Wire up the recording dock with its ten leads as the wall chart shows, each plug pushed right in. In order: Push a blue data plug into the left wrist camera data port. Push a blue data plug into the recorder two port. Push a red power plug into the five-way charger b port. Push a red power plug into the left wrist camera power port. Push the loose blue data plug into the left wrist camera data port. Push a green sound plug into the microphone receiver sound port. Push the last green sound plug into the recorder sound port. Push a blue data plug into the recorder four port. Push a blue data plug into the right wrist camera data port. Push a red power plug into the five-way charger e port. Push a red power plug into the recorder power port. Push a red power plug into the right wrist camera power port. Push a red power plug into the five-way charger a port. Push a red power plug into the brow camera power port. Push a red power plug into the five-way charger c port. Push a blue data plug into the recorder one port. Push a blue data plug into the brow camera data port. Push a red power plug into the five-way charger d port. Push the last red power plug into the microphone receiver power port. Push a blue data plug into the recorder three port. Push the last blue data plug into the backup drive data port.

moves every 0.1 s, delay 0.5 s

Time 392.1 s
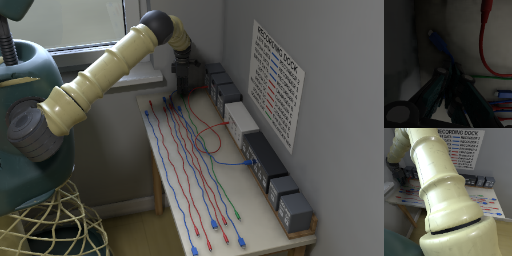C536 R488777710500600500498500400002e470657609

R501502499
hold
R500501500500500500521
hold
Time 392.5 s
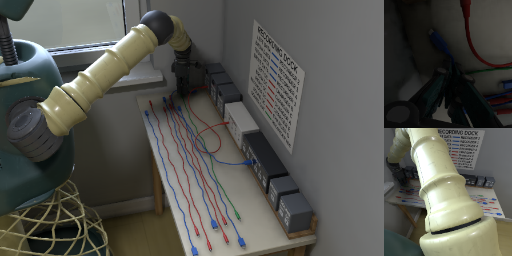C536 R488777709500600500479500402002e470657609

hold
R500499500
R500498500
R500494500
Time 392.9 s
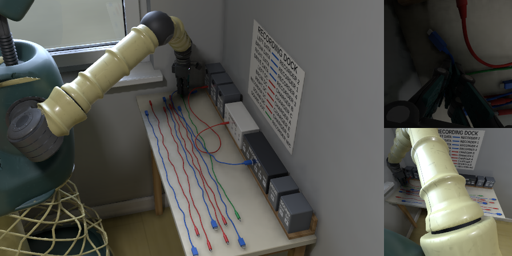C536 R488778709500600500478500403002e470657609

R500489500
R500488500
R500491500
R499494500
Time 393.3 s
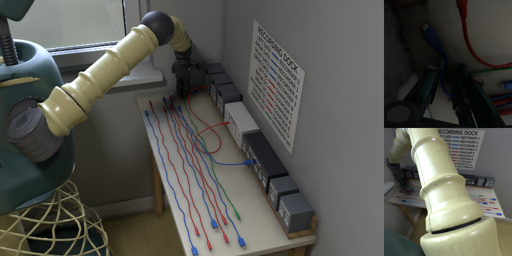C536 R488778709500600500478500403024e470657609

R500496500
hold
R500499500
hold
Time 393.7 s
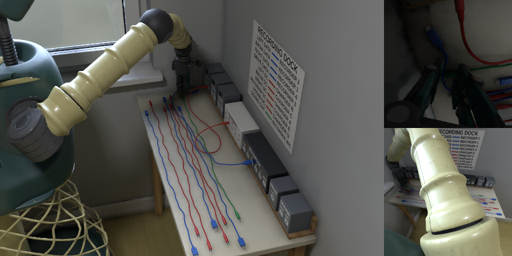C536 R489774709500600500478500403024e470655608

hold
R502500501500496500503
R505500501500491500500
R507501502500487500500
R509501503500483500500
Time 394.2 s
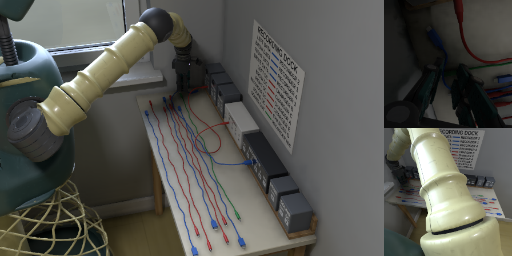C536 R489772709500600500478500403024e469654607

R509501504500482500500e511515497
R510501504500482500500
R510502503500482500500
R511501503501482499500
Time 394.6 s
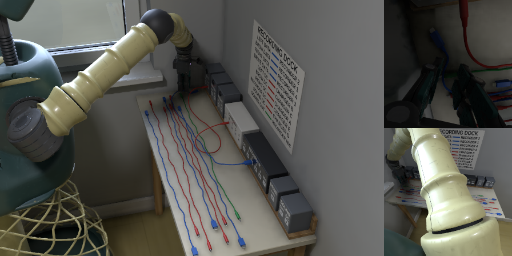C536 R490772710500600500486500401027e470655607

R508501503501484500500
R507500502500486500500
R505500502500490500500
R503500501500494500500
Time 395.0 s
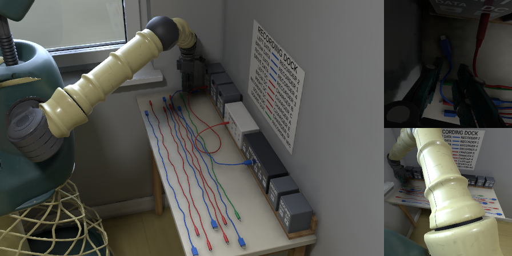C536 R494773711500600500513500401027e474661606

R502500501500497500500
R501500500500498499500
R500500500
hold
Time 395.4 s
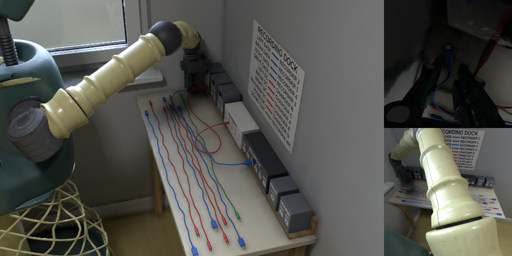C536 R498773712500600500535500406027e476665606

hold
hold
R499506502
R499512504
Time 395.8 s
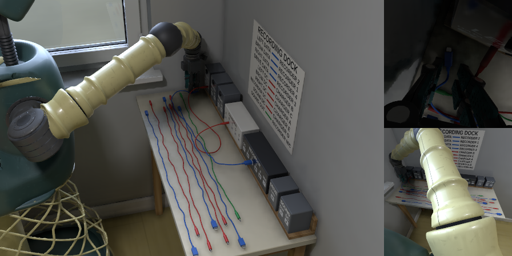C536 R498773713500600500540500408027e477666606

R499515503e503513502
R500513501e503511502
R500509499
R499505500
hold
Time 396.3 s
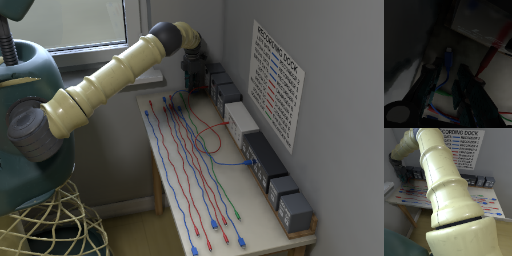C536 R498774713500600500540500408027e477666606

R500501500500500501492
R501500498
R501500497500500500500
R501500497
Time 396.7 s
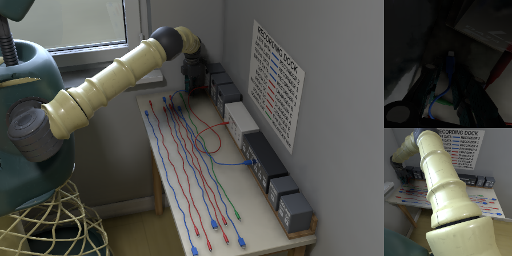C536 R498780714500600500540500408027e477671607

hold
R501500498
R501500498
R500501498
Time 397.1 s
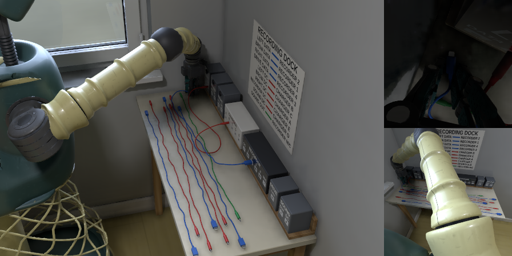C536 R498780714499600500540500408018e477671607

hold
R500501500500500500481
hold
hold
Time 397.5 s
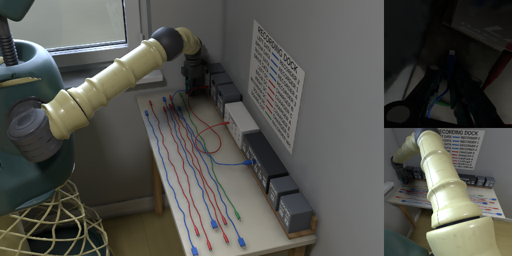C536 R499780713500600500540500408019e478671607

hold
hold
hold
R499492502500503500500
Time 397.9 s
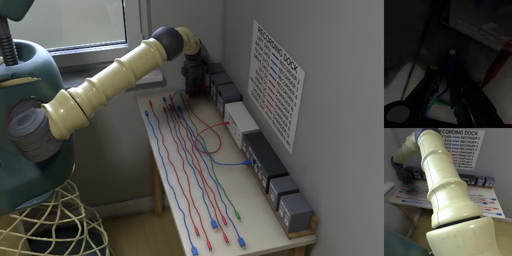C536 R499780712500600500540500408014e478670606

R499483504500506500500
R500476505500508500500
R502477505500508500500
R505483505500506500500
R508490504500503501500
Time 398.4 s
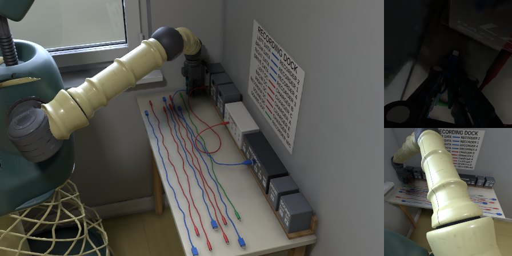C536 R499780712500600500540500408011e478670606

R508496503e503506500
R506499501500501500500e503505500
hold
hold
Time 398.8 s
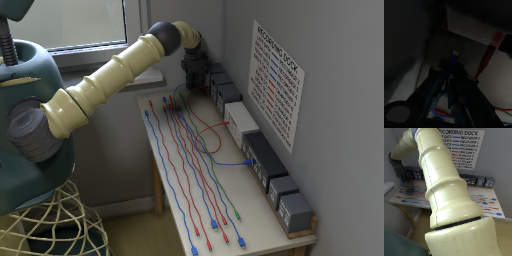C536 R499772714500600500530500405011e475665607

hold
hold
R501500501
R503499501
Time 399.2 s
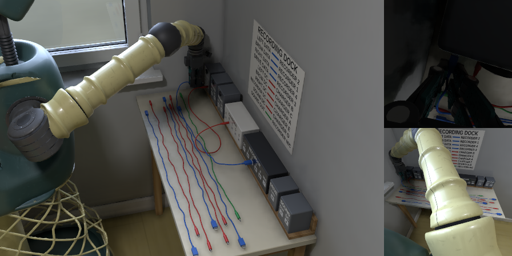C536 R502769715499600500527500404011e476667607

R504500501
R505500501
R505500502
R505499502
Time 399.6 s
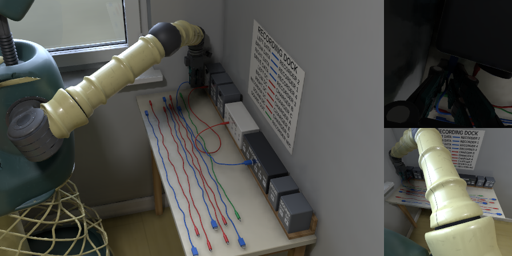C536 R502769715500600500527500404011e476667607

R505501502
R506501501500500499500
R507501502
R509501502
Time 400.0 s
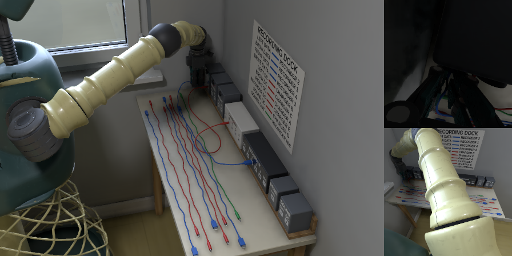C536 R504769716500600500527500404011e476668608

R510501503
R509501503
hold
R508501503
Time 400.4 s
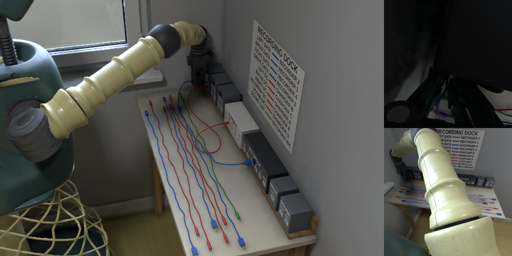C536 R505769716500600499527500404011e476669609

hold
hold
hold
hold
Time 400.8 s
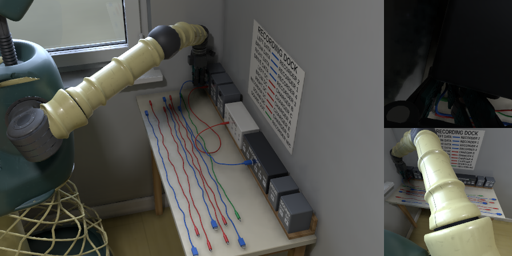C536 R506769717499600499526499404011e476670609

hold
hold
hold
R505500501
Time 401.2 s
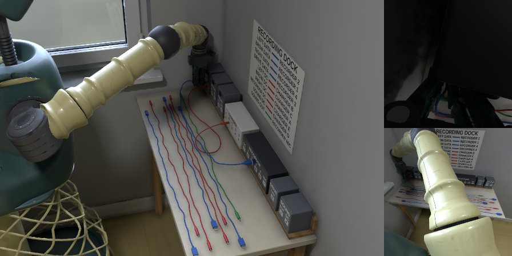C536 R506769717499600499526499404011e475671609

R501500500501499499510
R500500500
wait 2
R499498500
R497488500
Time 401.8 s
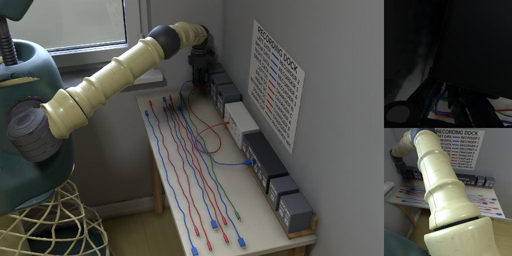C536 R506769717499600499527499404011e476670609

R495476498e499484494
R493467495500501500500e499477489
R494465488500502500500e500472485
R499475473500506500500e505467474
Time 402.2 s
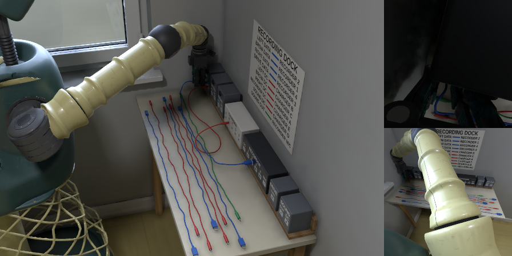C536 R506769717500600500527500404021e476669609

R505487457500510500500e511467464
R510495447500512501500e513468458
R510498445500513501500e512471458
R510499445499513500500e510473459
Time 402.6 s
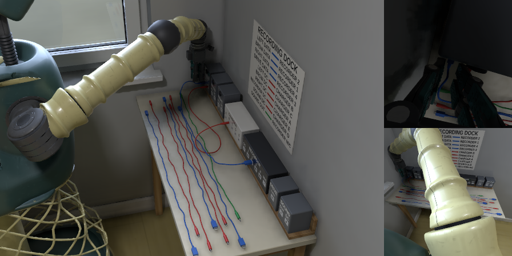C536 R504760716500600500527500404021e475663606

R510499445499513500500e508475460
R511499445499513501500e506477461
R511500445499513501500e504479461
R511499445499512501500e503480461
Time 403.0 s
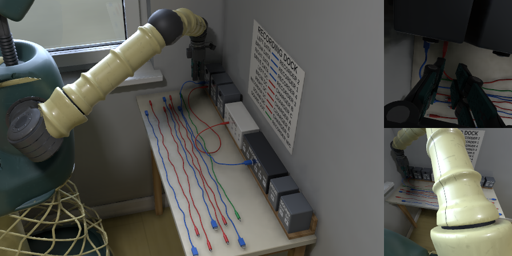C536 R506753699500600500514500401021e479648592

R510499445499512500500e502480461
R510499445500513500500
R510499445500513500500
R511499445499513501500e498484463
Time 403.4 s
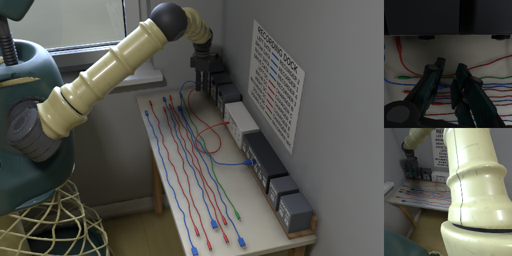C536 R510753676501600500495500400021e482637575

R510499447499512501500e498488464
R510500446499512500500e497488464
R509499446499513500500e495487464
R509499446499513500500e494488465
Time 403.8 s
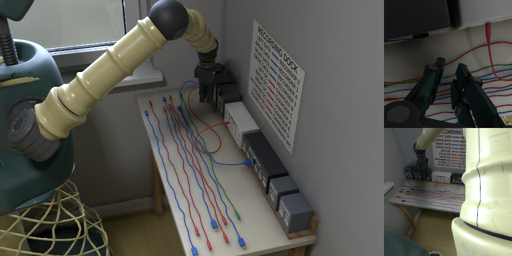C536 R514753652501600501476501403021e483628558

R509500446499512500500e493489465
R509500446499512500500e492490465
R508500445499513500500e492491465
R508500446499513500500
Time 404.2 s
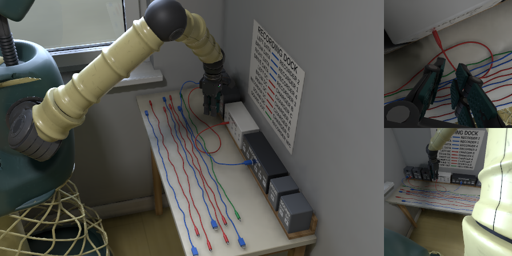C536 R519753628500600501458501409021e481622541

R509500445500513500500
R508500446500512501500e490495466
R508500445499512500500e490496466
R508500446499512500500e490496468
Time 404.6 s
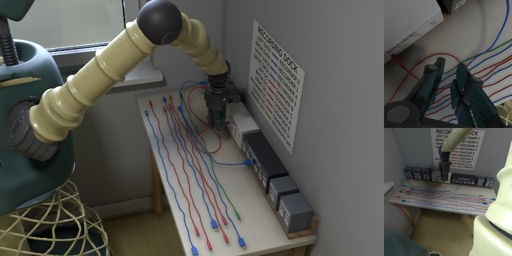C536 R523752605500600500442500419021e479617525

R508500446499513500500e489497469
R508500446499513500500e488498470
R508500445499512500500e488498470
R508500446499512500500e488499472
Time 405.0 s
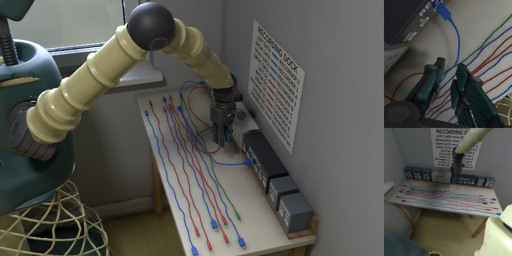C536 R526753581500600501427501431021e474614510

R509500446499513500500e488500473
R509503447499512500500e490502475
R508507451499511500500e494504479
R505518464498508500500e502507489
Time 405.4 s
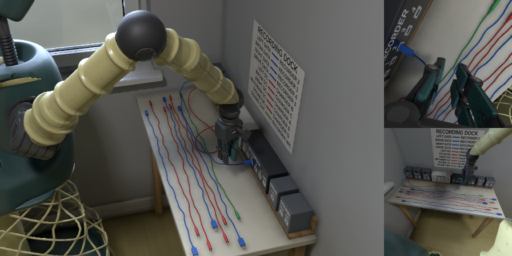C536 R530753557500600501415500447021e470613495

R503527478498505500500e511511499
R502533491
R501532498
R500526501500500499500
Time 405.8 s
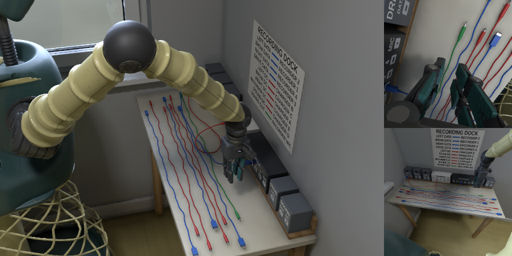C536 R533754534500600501407500463021e465613481

R499518501
R499510500e506505501
R499505500e503504499
hold
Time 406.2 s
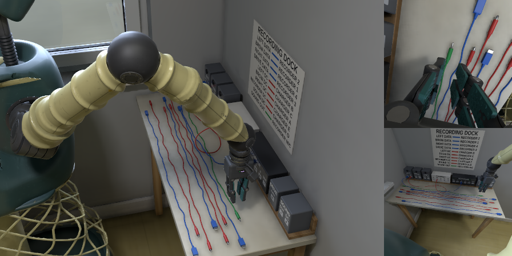C536 R535764523499600500404499471021e468618479

R500501501
hold
hold
R501506500500500500496
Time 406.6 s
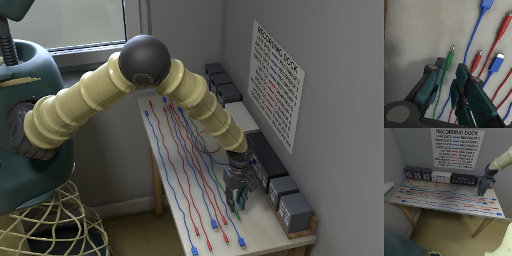C536 R535773523500600500404500471021e473621482

R501513501
R501515501
R501512500
R500508500
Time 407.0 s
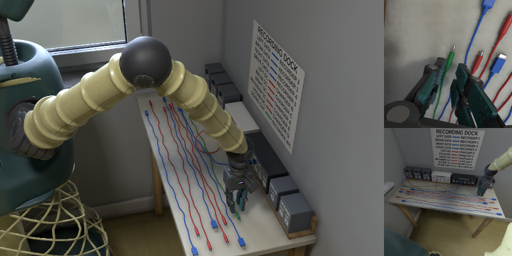C536 R535774523500600500404500471021e474622482

R500504501
R500502501
R500502500500501500482
hold
